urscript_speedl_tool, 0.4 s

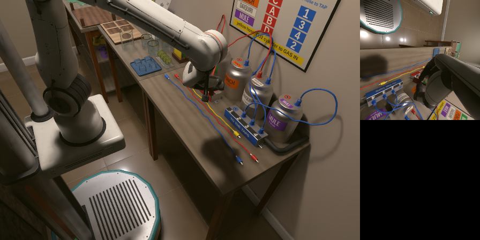R 135 550 692, 63 67 38, -75 41 52, 2, tips 24 49 154, 26 80 156, 9 64 89, -14 61 79, -31 60 72. Base. Camera 866, 2 72 69, 100 -2 0

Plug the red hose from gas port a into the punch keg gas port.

speedl(in_tool([-0.194, 0.055, 0.017, 0.36, -0.50, 0.40]), a=5)
rq_move(255)
set_thumb([0.000, 0.000, 0.000])
set_index([0.000, 0.000, 0.000])
set_middle([0.000, 0.000, 0.000])
set_ring([0.000, 0.000, 0.000])
set_little([0.000, 0.000, 0.000])
set_base([0.000, 0.000, 0.000])
